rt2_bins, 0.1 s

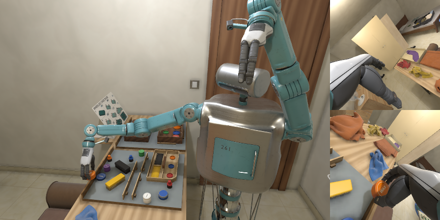R 375 -683 135, 0 0 -100, 95 31 0, 47, tips 16 15 125, 24 76 125, 7 78 125. L 447 7 725, 19 0 -98, -98 0 -19, 96, tips 15 12 123, 21 -106 124, 4 -106 125. Base. Camera 980 25 847, -84 -38 -39, -41 91 -1

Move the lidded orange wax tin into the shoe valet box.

0 128 128 128 128 128 128 170 128 128 128 128 128 128 128 128 128 128 128 128 128 128 128 0 128 128 128 128 128 128 128 128 128 128 128 128
